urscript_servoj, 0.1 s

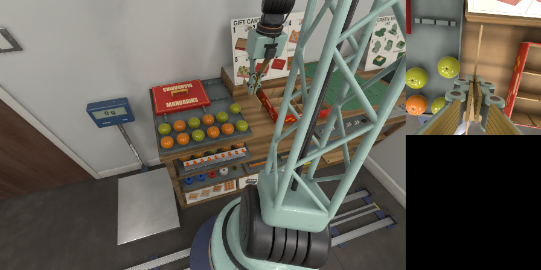R joints 39 22 122 1 39 -21, 488 -365 142, -2 3 -100, -32 -95 -2, 2. Torso joints 78. Camera 44 171 640, 53 -32 -79, -52 -86 0
servoj([0.6779, 0.3816, 2.1245, 0.0155, 0.6737, -0.3691])
rq_move(253)
set_torso([0.078])

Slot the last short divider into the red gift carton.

servoj([0.7477, 0.4063, 2.0817, -0.0336, 0.7047, -0.3911])
rq_move(255)
